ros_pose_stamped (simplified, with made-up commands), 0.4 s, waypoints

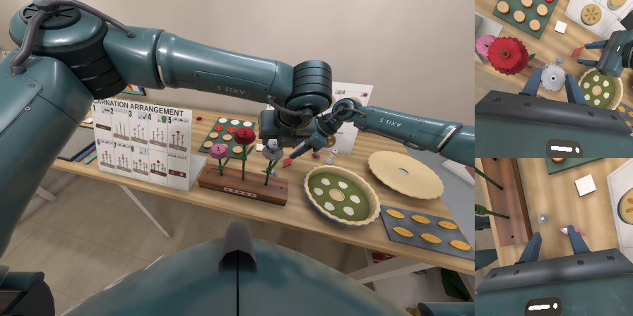R 553 -212 119, 13 48 -87, 97 -26 0, 52. L 447 -103 253, 50 0 -87, 0 -100 0, 46. Base. Head 0 46. Camera 110 0 534, 70 0 -72, 0 -100 0
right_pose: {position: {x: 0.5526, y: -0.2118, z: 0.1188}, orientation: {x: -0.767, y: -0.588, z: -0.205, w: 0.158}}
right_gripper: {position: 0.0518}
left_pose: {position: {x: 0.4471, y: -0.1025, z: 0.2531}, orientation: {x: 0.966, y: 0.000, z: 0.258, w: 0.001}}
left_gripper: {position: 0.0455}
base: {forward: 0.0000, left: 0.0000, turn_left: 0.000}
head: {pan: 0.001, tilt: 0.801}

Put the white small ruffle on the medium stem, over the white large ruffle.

left_pose: {position: {x: 0.4475, y: -0.1027, z: 0.2460}, orientation: {x: 0.966, y: 0.000, z: 0.258, w: 0.001}}
left_gripper: {position: 0.0397}
base: {forward: 0.0001, left: 0.0002, turn_left: 0.000}
